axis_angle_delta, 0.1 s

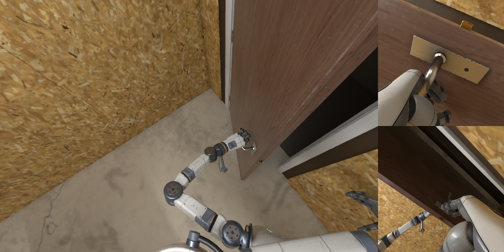R 240 -237 1155, -19 98 -5, 98 18 -4, 96, tips 15 -12 123, 21 106 124, 4 106 125, -13 107 122, -28 104 102. L 504 185 979, 65 -26 -71, -25 81 -53, 20, tips 15 -29 124, 21 -64 126, 4 -64 125, -12 -65 122, -27 -67 109. Camera 170 228 2007, 32 24 -92, 23 -96 -17

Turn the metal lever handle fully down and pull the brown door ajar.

right position: 0.0 0.1 0.0; thumb: 0.0 0.0 0.0; index: 0.0 0.0 0.0; ring: 0.0 0.0 0.0
left position: -0.9 5.1 0.0; rotation: 0.35 -0.25 -0.90 3.4; gripper: 2.0; thumb: 0.0 0.0 0.0; index: 0.0 0.0 0.0; middle: 0.0 0.1 0.0; little: -0.1 0.3 0.0
